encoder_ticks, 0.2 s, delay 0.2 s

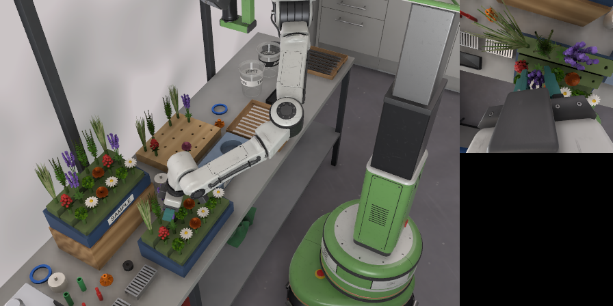R joints -120 67 93 61 -82 -61 35, 456 591 951, 29 12 -95, 43 -90 1, 32. Torso joints 591. Base. Camera -285 1319 2192, 40 -59 -70, -85 -52 -5
679,2805,3109,2741,1113,1354,2449,32,591,0,0,2048

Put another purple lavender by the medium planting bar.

685,2799,3105,2725,1108,1353,2461,45,591,0,0,2048
